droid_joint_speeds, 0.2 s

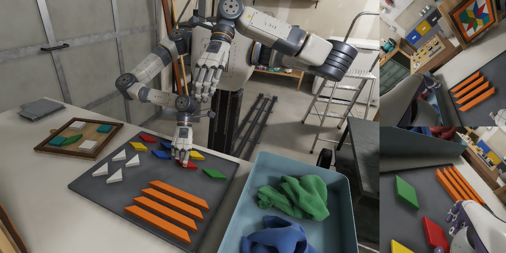R joints 59 22 -85 109 27 -77 67, 481 37 31, 0 0 -100, 93 37 0, 30, tips 16 15 107, 16 78 108, 6 43 74, -10 40 66, -21 39 60. L joints 102 38 -73 112 72 -98 70, 525 113 359, 0 0 -100, -100 0 0, 96, tips 15 12 123, 21 -106 124, 4 -106 125, -13 -107 122, -28 -104 102. Torso joints 686. Base. Camera 1102 347 608, -77 -37 -52, -45 89 3

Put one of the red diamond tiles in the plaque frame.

[-0.01, 0.00, -0.01, 0.00, -0.01, 0.00, 0.00, 0.68, 0.000, 0.000, 0.000, 0.000, 0.000, 0.000, 0.000, 0.000, 0.000, 0.000, 0.000, 0.000, 0.000, 0.000, 0.000, 0.00, 0.01, 0.00, 0.00, 0.00, 0.00, 0.00, 0.00, 0.000, 0.000, 0.000, 0.000, 0.000, 0.000, 0.000, 0.000, 0.000, 0.000, 0.000, 0.000, 0.000, 0.000, 0.000, 0.000, 0.000, 0.000, 0.00]
